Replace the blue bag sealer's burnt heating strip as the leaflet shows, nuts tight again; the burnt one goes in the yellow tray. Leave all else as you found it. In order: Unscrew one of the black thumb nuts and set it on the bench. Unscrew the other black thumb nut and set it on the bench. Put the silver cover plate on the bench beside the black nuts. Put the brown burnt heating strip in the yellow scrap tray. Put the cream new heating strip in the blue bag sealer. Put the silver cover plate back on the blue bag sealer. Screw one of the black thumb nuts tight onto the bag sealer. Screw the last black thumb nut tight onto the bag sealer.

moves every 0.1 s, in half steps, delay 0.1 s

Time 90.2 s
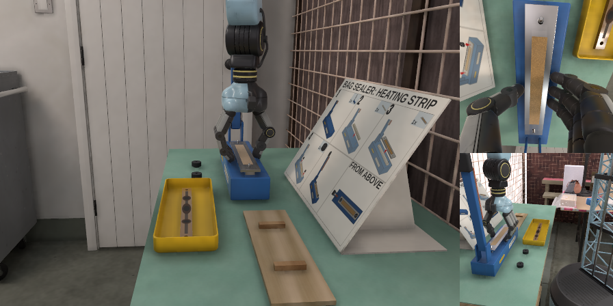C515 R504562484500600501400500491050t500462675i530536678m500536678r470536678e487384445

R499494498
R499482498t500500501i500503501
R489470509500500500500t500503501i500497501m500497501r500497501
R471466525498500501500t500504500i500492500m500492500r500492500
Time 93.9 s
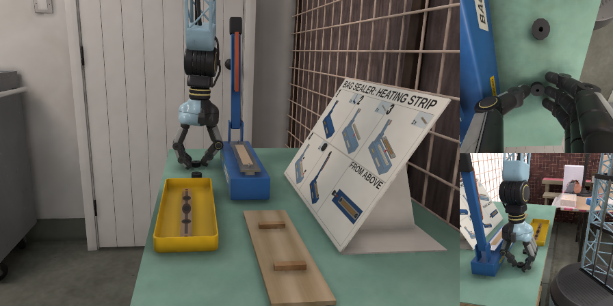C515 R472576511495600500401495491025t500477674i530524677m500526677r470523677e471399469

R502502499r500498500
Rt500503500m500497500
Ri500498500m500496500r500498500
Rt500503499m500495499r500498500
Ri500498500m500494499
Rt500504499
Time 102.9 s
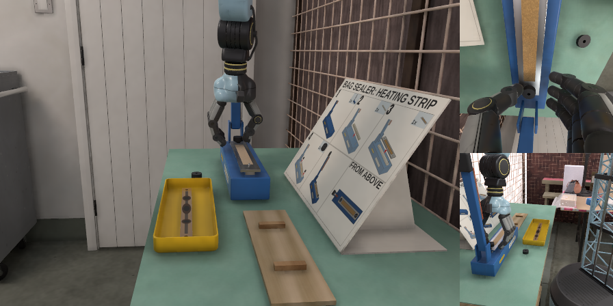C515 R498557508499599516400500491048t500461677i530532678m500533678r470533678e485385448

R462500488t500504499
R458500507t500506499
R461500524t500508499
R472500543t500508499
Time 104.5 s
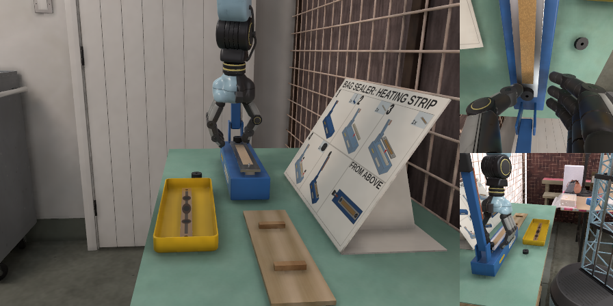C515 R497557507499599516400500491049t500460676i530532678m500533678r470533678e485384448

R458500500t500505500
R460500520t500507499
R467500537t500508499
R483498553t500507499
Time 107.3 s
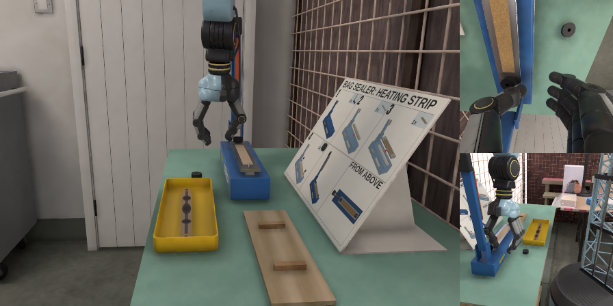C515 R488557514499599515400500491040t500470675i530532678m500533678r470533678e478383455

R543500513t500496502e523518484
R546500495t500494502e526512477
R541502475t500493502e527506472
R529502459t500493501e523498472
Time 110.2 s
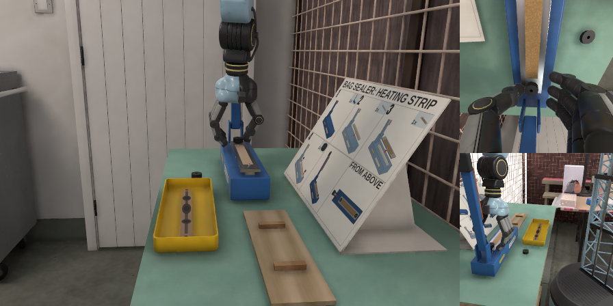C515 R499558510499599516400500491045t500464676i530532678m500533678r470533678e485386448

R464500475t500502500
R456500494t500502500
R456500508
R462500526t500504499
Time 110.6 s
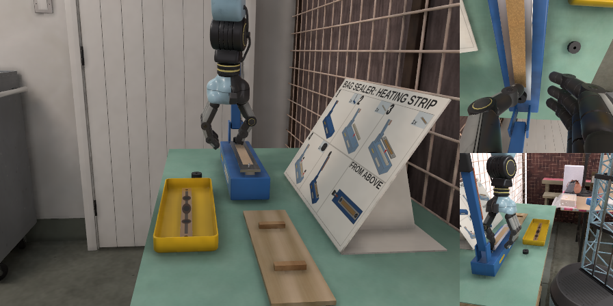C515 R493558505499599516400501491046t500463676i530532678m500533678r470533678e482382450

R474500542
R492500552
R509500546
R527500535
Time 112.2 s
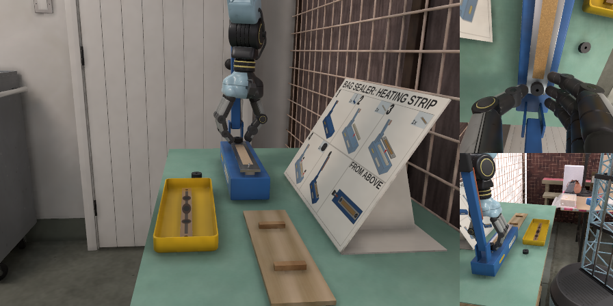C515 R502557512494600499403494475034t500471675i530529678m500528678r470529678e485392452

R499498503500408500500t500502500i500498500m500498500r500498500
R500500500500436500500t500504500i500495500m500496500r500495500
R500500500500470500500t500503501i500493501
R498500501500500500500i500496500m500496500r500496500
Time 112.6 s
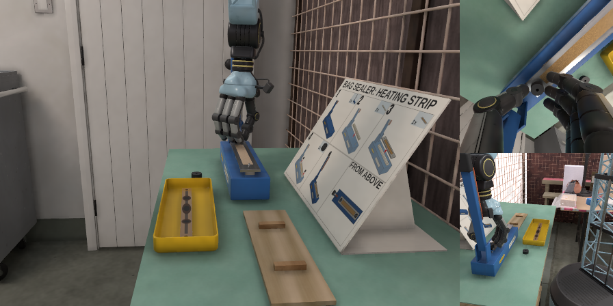C515 R502557512496600495437494423027t500474675i530526678m500525678r470525678e489395448

R498498501500516500500t500504500i500495500m500501500r500495500
Rt500501500i500499500m500499500r500500501
R501500502500506500500t500504498i500497499m500498499r500499499
Rt500508497i500496499m500495499r500498499
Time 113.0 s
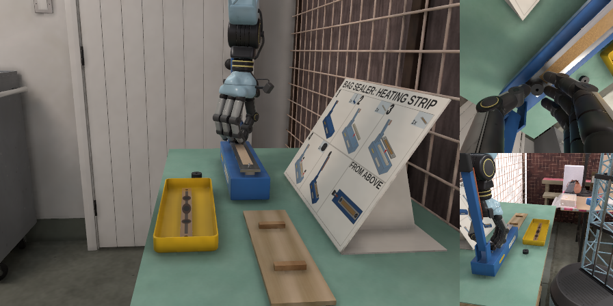C515 R502557512496600496432494426025t500477676i530521678m500525678r470522678e489395448

Rt500510496i500495498m500494498r500496498
R500500500500506500500m500493498
R499500498500538500500t500509497i500497499m500492498r500497499e487490513
R499498498500576500500
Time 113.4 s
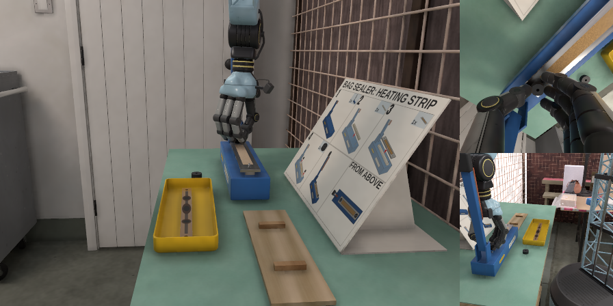C515 R502558513496600496429494430022t500479675i530517676m500525678r470519676e488394449

R499498498500594500500
R498500497500598500500r500499500
R500500496499598498500r500499500
R499500494499592498500t500507498m500494499
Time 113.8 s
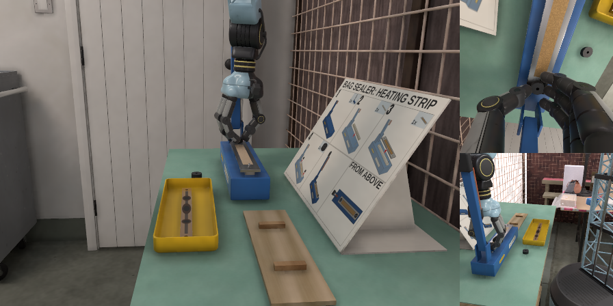C515 R502557513494600499402494480022t500479675i530515676m500524678r470518676e485392452

R497500495500562500500t500502499m500498499
Rt500499500m500501500r500501500
R498500497500500500500i500501500r500501500
R499500498500482500500i500502500m500501500
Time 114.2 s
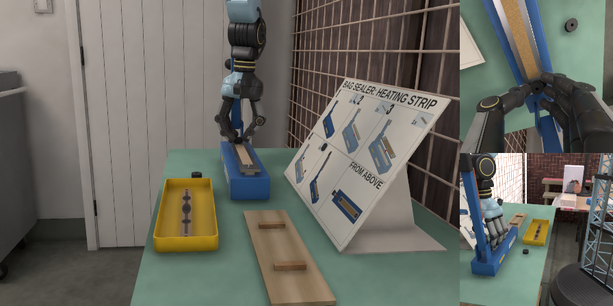C515 R502557512494600502403494525023t500478675i530515676m500525678r470518677e481389455

R500500500498454501500t500500499m500502500r500501500
R500502500498426501500t500498500i500504500m500504500r500504500
R498502501500412500500t500497500m500503500
R498500501500408500500t500498501i500502502m500498500r500501502e520514483
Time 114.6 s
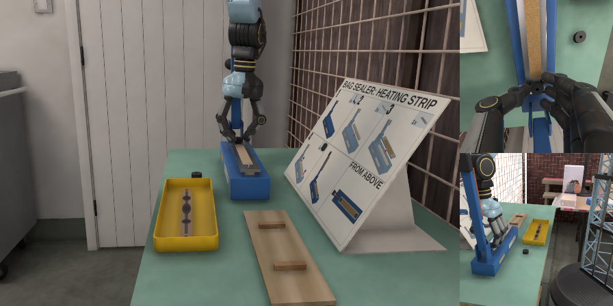C515 R502557512494600499401494486028t500476675i530518676m500528678r470520676e485392452

R499498503500408500500t500498501m500495500r500499502
R501500502500414500500r500498501
R500502500500440500500m500495500r500498500
R500500500500472500500t500502500m500499500
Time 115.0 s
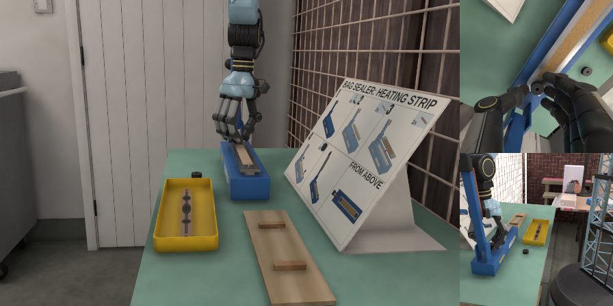C515 R502557513496600496425494434028t500474676i530520678m500525678r470521678e488394449

R500500500500500500500t500505498i500498499m500498499r500498499
R501500502500522500500t500509497i500496498m500496498r500496498
R502500499500552500500t500511496i500495498m500494498r500495498
R502498499500578500500t500509497
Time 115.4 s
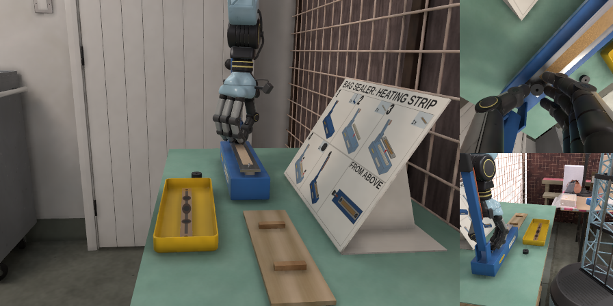C515 R502558512496600496426494433024t500477675i530517677m500525678r470518677e488394449

R501498497500590500500i500497500m500493498r500497500
R500498496500592500500t500507498m500492498
R498500497500594500500r500498500
R499500494500588500500t500507498i500498500m500492498
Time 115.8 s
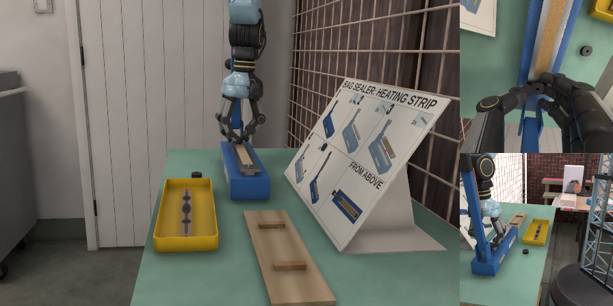C515 R502557513494600500401494491021t500479674i530514676m500524678r470514676e484391453

R499500494500556500500t500508498
Rr500499500
Rm500491498r500498500
hold
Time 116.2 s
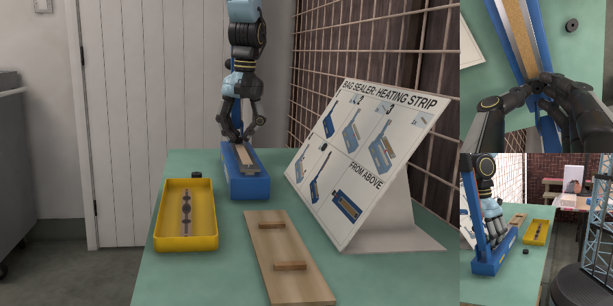C515 R503557512495600502403494524021t500480674i530512676m500524678r470514677e482389455

R496502498498502501500t500506498m500493498
Rt500502499m500498499r500500499
R497502499498504501500t500499500m500501500r500501500
R497502499500502500500i500501500r500502500
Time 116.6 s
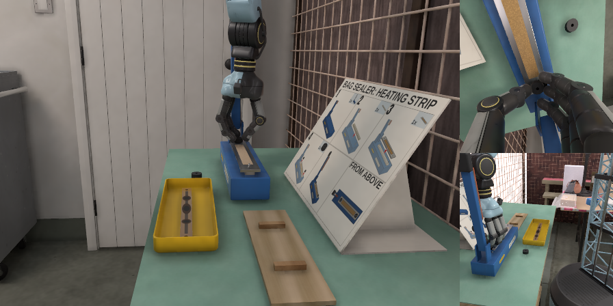C515 R503557512495600502403494524022t500479675i530512676m500525678r470513676e482389455

R497500499500498500500t500499500i500502500m500501500r500502500
R497488499t500499500m500501500r500503500e494490501
R495476496t500497500i500504500m500503500r500505501e490478499
R478468480500494500500t500492500i500510501m500507500r500512501
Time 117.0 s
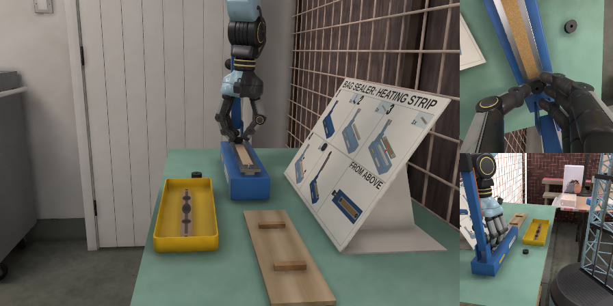C515 R502556512494600502403494524025t500477675i530514676m500526678r470515676e481388455

R459472460500486500500t500490500i500515501m500508499r500514501
R441484442500480500500t500493501i500513501m500505500r500511501
R433496433498476501500t500496501m500501500
R428502429498476501500i500504501r500503501
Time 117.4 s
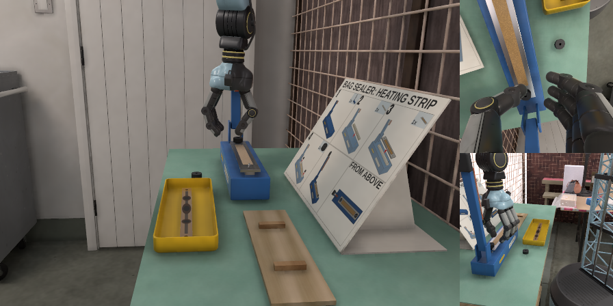C515 R493551503495600501401495514041t500469675i530528677m500533678r470528678e478379453

R429506431498476501500m500498500
R431520434498476501500t500499500m500498500r500501500
R440536441498480501500
R459560460500486500500
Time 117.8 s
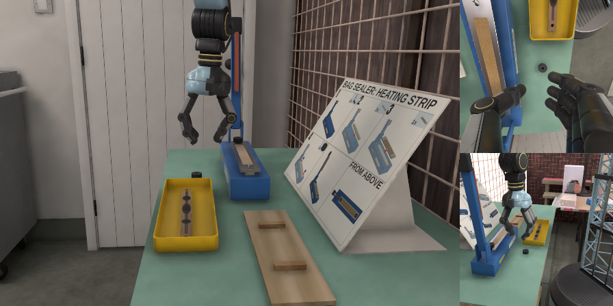C515 R478554489494600500400494496040t500468676i530530678m500531678r470530678e475374453

R479576478500492500500
R490568492
R499544498
R500518500
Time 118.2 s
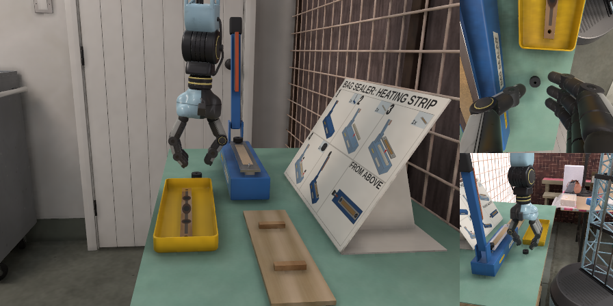C515 R474568485494600499401494491040t500467676i530530678m500531678r470530678e474384460

hold
hold
hold
hold
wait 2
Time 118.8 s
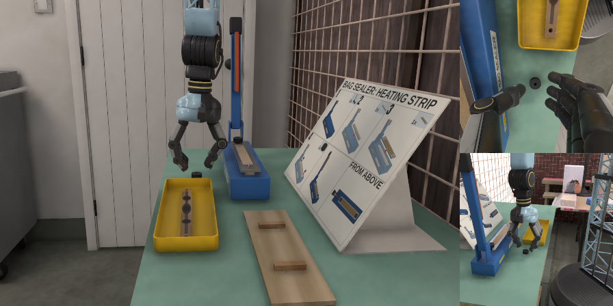C515 R474569485494600499401494491040t500467676i530530678m500531678r470530678e474386461

R502510499
R503518501t500502500i500498500m500498500r500499500
R501526502i500499500m500499500
R501528502t500505499i500497499m500498499r500498499
R501528502t500500501i500499500m500500501r500501500
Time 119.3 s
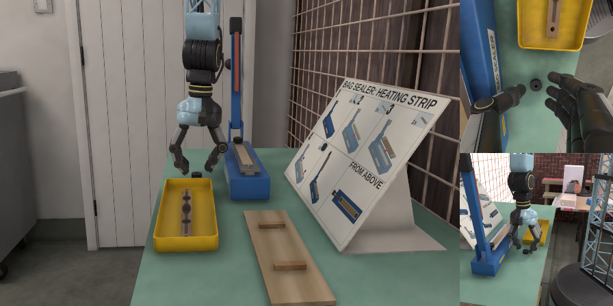C515 R474572485494600499401494491038t500468676i530529678m500530678r470530678e475389462

R500522500t500502500i500498500m500498500r500499500
R500512500t500500501i500500501m500500501
Rt500502500i500499500m500499500
Rt500505499i500498499m500498499r500498500
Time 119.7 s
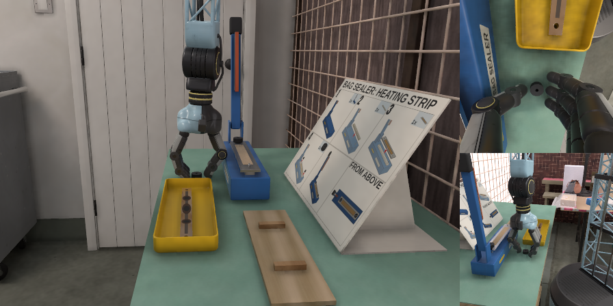C515 R475576485495600500401495491035t500471676i530528678m500529678r470529678e474393464

Rt500507499i500496499m500496499r500497500
Rt500506498m500496499
Rt500505499i500497500r500497500
R499504498t500504499i500497500m500497500
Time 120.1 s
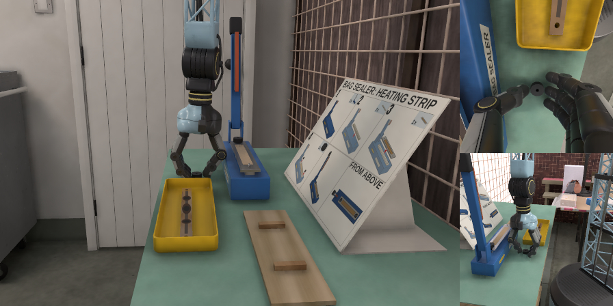C515 R475576485495600500401495491027t500475675i530525677m500526678r470527678e474393464

Rr500498500
Rt500503500i500498500m500497500r500498500
Rt500503500i500498500
Rm500496499r500498499
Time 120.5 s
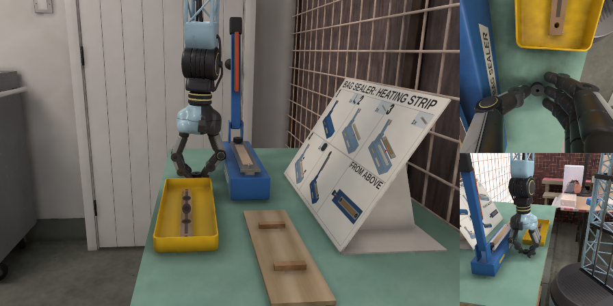C515 R474576485495600500401495491024t500478674i530522677m500525678r470524678e474393464

Rt500504500i500498500
Rm500495499r500498500
Rt500504499r500499500
Ri500499500m500494499r500499500
Rt500504499r500499500
hold
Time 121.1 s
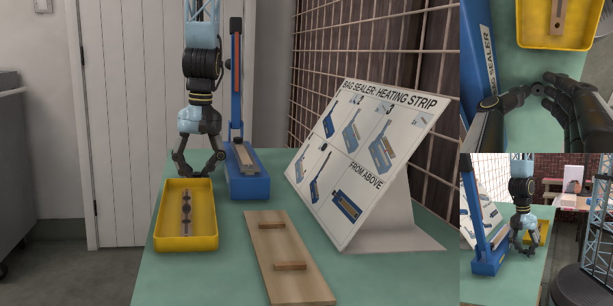C515 R475576485495600500401495491023t500478675i530520677m500525678r470522677e474393464

hold
R497486499i500499500r500499500
R497466499
R500432500
R504410495
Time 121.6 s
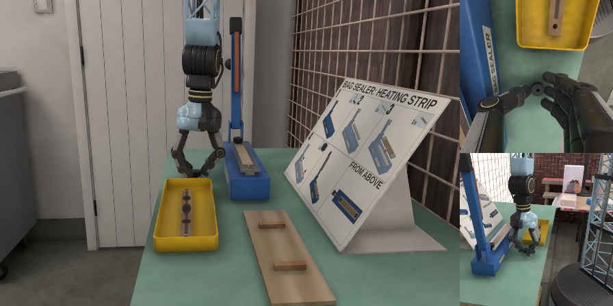C515 R474573485495600500401495491023t500478675i530519677m500525678r470521677e474390463

R521406480e506416445
R540420461e522428430
R560452442e543460422
R575482428e558488419
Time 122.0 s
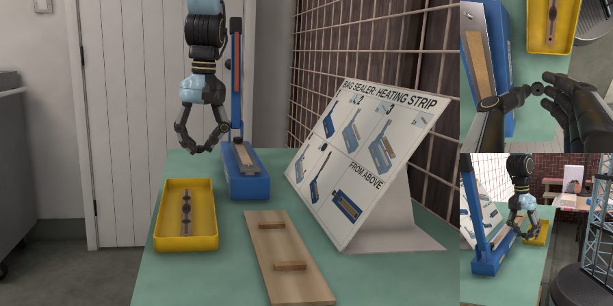C515 R478555481495600500401495491023t500479675i530519677m500525678r470520677e475374452

R582502423e564506421
R582504423e559508421
R579504423e554510420
R574504429e547510424
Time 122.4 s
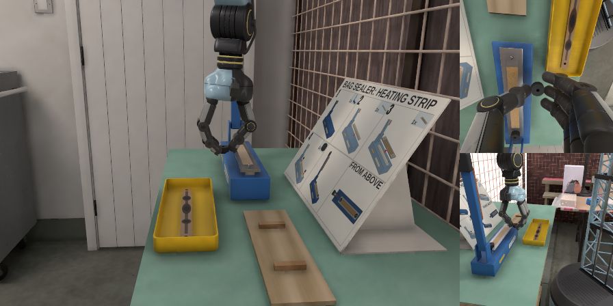C515 R495553466494600500401494491023t500479675i530519677m500525678r470520677e487373436

R558504445e534508441
R537502465e521506461
R518500484e508504483
Re502500496
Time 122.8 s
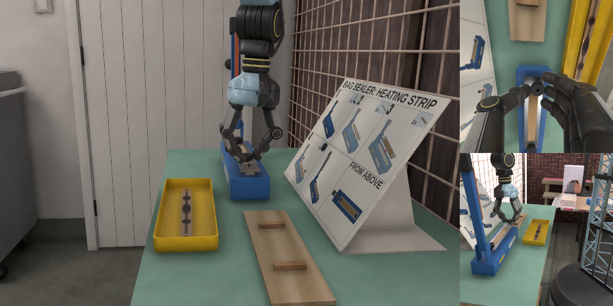C515 R507554454494600500401494491023t500479675i530519677m500525678r470520677e495374423

hold
hold
hold
hold
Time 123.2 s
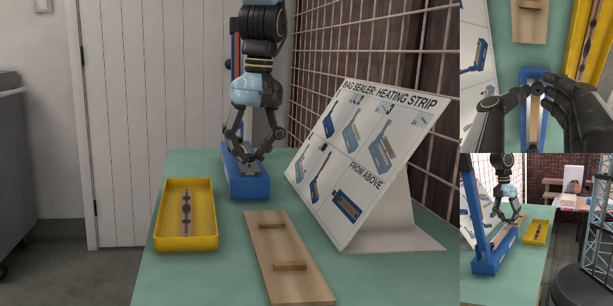C515 R508554454494600500401494491023t500479675i530519677m500525678r470520677e495374422

Rt500504499m500493498
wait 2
R499504506
R500506512
R500508512
R500510504
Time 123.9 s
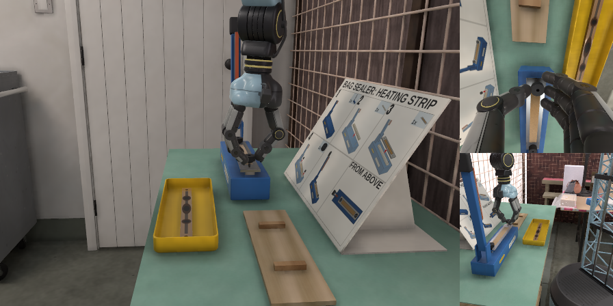C515 R508555455494600500401494491023t500479675i530519677m500525678r470520677e495375423

R500510500
R500510500
hold
hold
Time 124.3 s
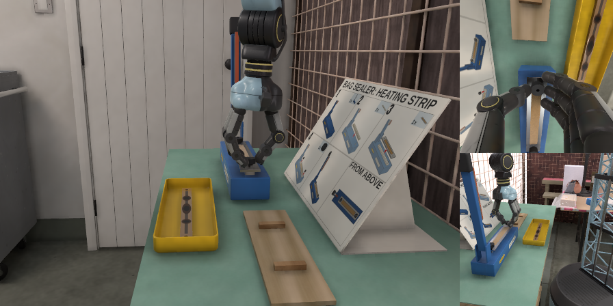C515 R508557455494600499401494491023t500479675i530519677m500525678r470520677e496377424

hold
hold
R500502500501516502500
R500502500501536502500
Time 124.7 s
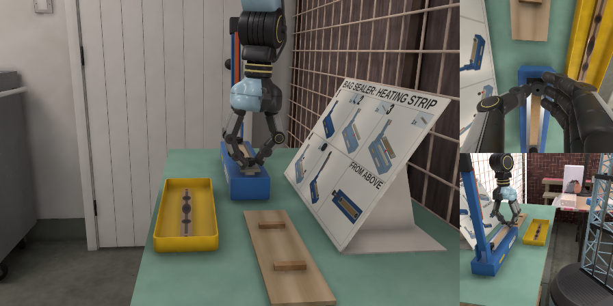C515 R508557455494600500400494492023t500478675i530519677m500525678r470520677e496377424

R499502498500566500500
R499502498500590500500
R497502499500604500500
R499502498500608500500
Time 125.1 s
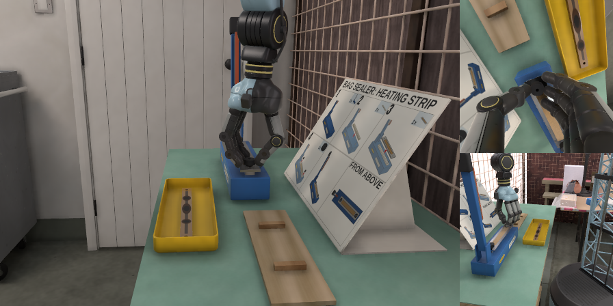C515 R508557455494600503410494543023t500478675i530519677m500524678r470520677e495376425

R497502499500610500500t500506499i500499500r500499500
R494502499500610500500
R494502499500610500500t500506498
R494502499500610500500m500495499
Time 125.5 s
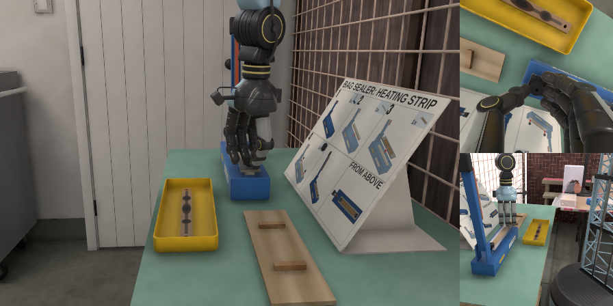C515 R508557454498600506467494594023t500477676i530518677m500523678r470520677e492375430

R494502501500610500500
R492502503500608500500
R493502504500608500500
R494502506500610500500
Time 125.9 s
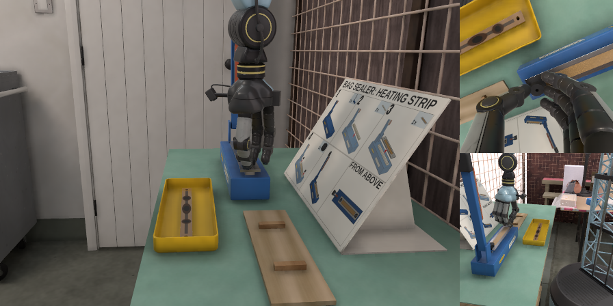C515 R507557454503600505544494590023t500478675i530518677m500524678r470520677e488374436

R495502508502610499500
R495502508502606499500
R495502508500590500500e469504545
R498500508500570500500e466504547
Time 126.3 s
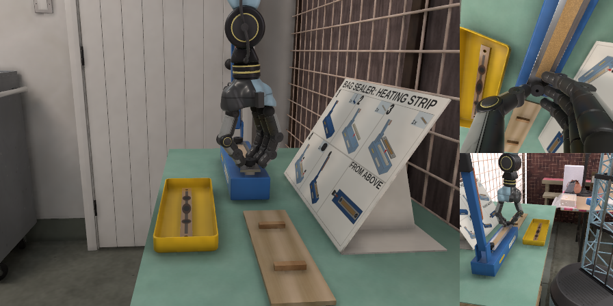C515 R507557454506600502596494526023t500478675i530518677m500524678r470519677e481374445

R500496507500540500500
R499492506
hold
hold
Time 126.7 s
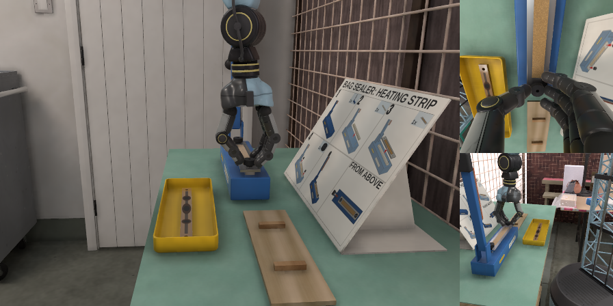C515 R506557454506600500599494508023t500478675i530518677m500525679r470519677e478374449

hold
R501496502500500500500t500503499m500496499
R501496502500502500500t500499500m500499500
Ri500501500m500501500r500501500
R501498502501498502500t500499500
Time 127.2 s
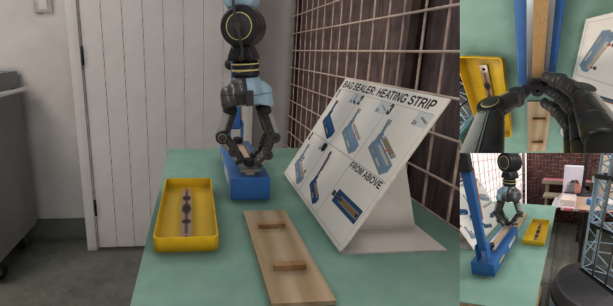C515 R506557454506600500600494508024t500478675i530518677m500525679r470519677e477374450

R507500500500498504500t500499500i500502500m500501500r500502500
R515502498500500507500t500499500i500502500m500502500r500502500
R518504498500500507500t500495500i500506500m500505500r500506500
R520504497500502507500t500492499i500511500m500507499r500509500
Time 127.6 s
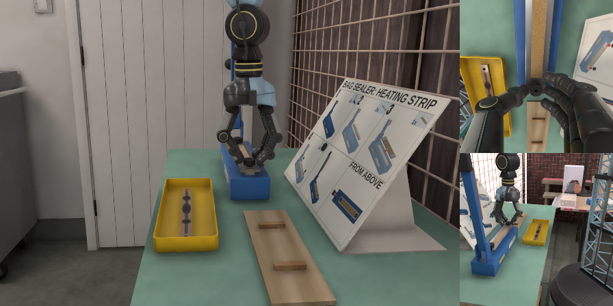C515 R507556455503600500600497508028t500474676i530519677m500526679r470521677e477375452

R517504497t500491499i500512501m500506499r500510501
Rt500493499m500503499
Rt500496500
Rt500498500
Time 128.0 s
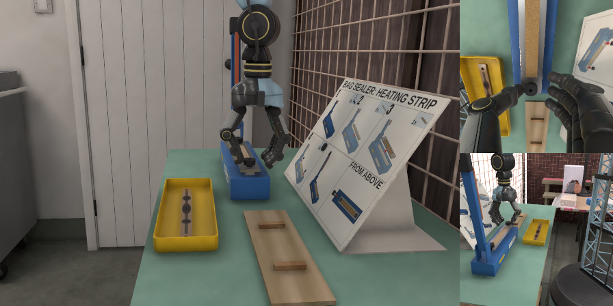C515 R510557454500600500600500507046t500463675i530531678m500533678r470531678e476377454

Rt500501500
Rt500503500
R502500503
R506500517t500503500
R512500530
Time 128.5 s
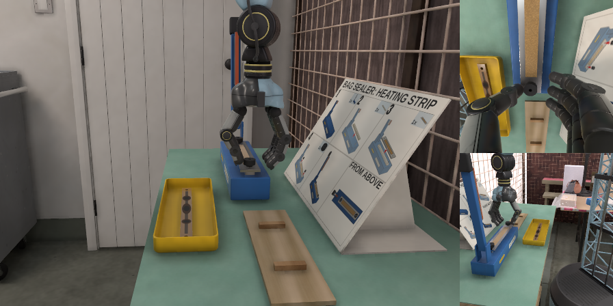C515 R510557454500600500600500507046t500463676i530532678m500533678r470532678e476377454

R524500532t500504500
R537500522t500505500
R544498503t500506500
R543500485
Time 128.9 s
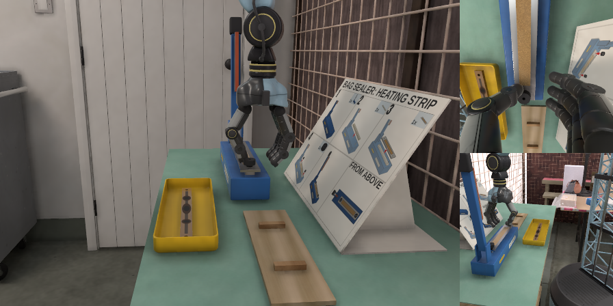C515 R515557461500600500600500507048t500461676i530532678m500533678r470532678e473380459

R534500467t500508499
R523500453
R503500449
R486502459t500498500
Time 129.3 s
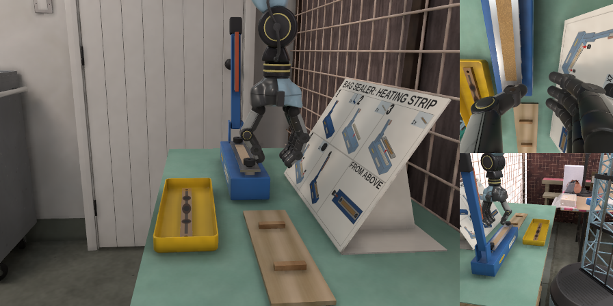C515 R521557456500600500600500506038t500471675i530532678m500533678r470532678e476381456

R472500473t500497501
R462500484t500495501
R456502501t500493501
R458502519t500490502e483494515
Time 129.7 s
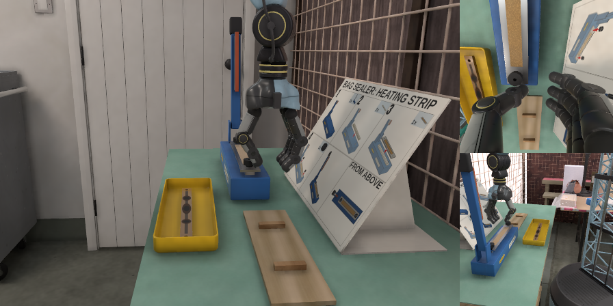C515 R517557449500600500600500507036t500473675i530532678m500533678r470532678e480377450

R468502536t500489502
R484500550t500491501
R505502546
R520500537t500499500
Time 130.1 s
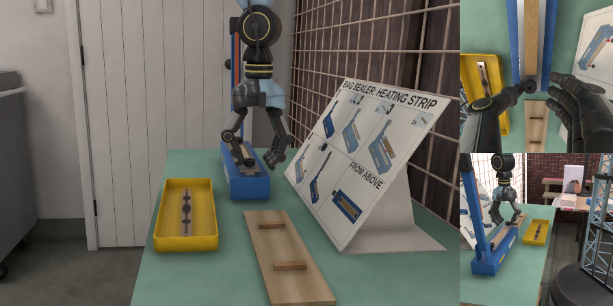C515 R510557454500600500600500508048t500462676i530532678m500533678r470532678e476377454

R533500522t500503500
R540500511t500505500
R540500492t500507499
R538500474t500508499
